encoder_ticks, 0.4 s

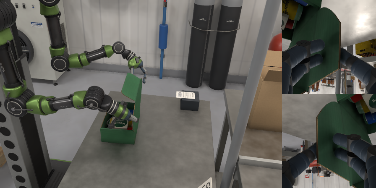R joints 0 -3 110 12 -51 -136, 573 -114 208, 33 62 -71, -88 48 1, 12, tips 0 -15 146, 12 14 147, -12 15 147. L joints 19 -6 113 24 -55 -151, 550 243 208, 40 -58 -71, 82 58 -1, 16, tips 0 18 145, 12 -14 147, -12 -15 146. Torso joints 719. Base. Camera 775 -1082 943, -14 84 -52, 98 17 1
2043,2011,3301,2180,1466,500,12,0,-15,146,12,14,147,-12,15,147,2262,1983,3330,2323,1422,334,16,0,18,145,12,-14,147,-12,-15,146,719,0,0,2048

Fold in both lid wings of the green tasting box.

2043,2011,3301,2180,1466,500,4,0,-12,145,12,6,146,-12,12,147,2262,1983,3330,2323,1422,334,4,0,13,145,12,-7,147,-12,-9,147,719,0,0,2048
